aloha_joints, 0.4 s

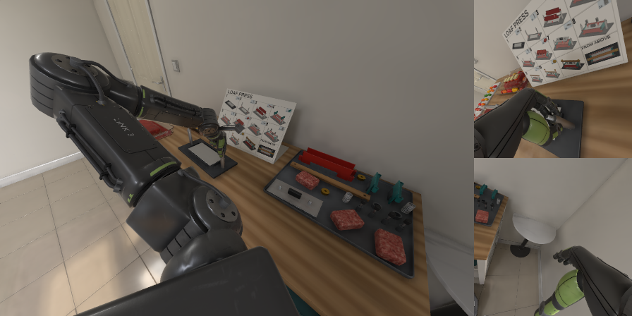R joints 155 72 -91 123 -68 107 -126, 278 -286 365, 0 0 -100, 100 0 0, 96, tips 15 -12 123, 21 106 124, 4 106 125, -13 107 122, -28 104 102. L joints 48 138 -78 119 69 -40 70, 168 644 96, -1 1 -100, -45 -90 0, 5, tips 18 -32 124, 25 -58 125, 5 -46 122, -9 -40 60, -21 -39 54. Torso joints 397. Base. Head 71 37. Camera 46 82 500, 26 75 -60, 94 -33 0
[0.834, 2.413, -1.358, 2.081, 1.206, -0.693, 1.217, 0.05, 0.018, -0.032, 0.124, 0.025, -0.058, 0.125, 0.005, -0.046, 0.122, -0.009, -0.040, 0.060, -0.021, -0.039, 0.054, 2.708, 1.264, -1.583, 2.148, -1.186, 1.866, -2.201, 1.00, 0.015, -0.012, 0.123, 0.021, 0.106, 0.124, 0.004, 0.106, 0.125, -0.013, 0.107, 0.122, -0.028, 0.104, 0.102, 0.397, 0.000, 0.000, 0.000, 1.237, 0.649]

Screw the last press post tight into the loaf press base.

[0.997, 2.418, -1.449, 1.958, 1.667, -0.544, 0.287, 0.00, 0.017, -0.062, 0.110, 0.019, -0.037, 0.115, 0.005, -0.044, 0.120, -0.010, -0.041, 0.057, -0.021, -0.041, 0.052, 2.706, 1.263, -1.585, 2.149, -1.188, 1.863, -2.200, 1.00, 0.015, -0.012, 0.123, 0.021, 0.106, 0.124, 0.004, 0.106, 0.125, -0.013, 0.107, 0.122, -0.028, 0.104, 0.102, 0.397, 0.000, 0.000, 0.000, 1.236, 0.650]
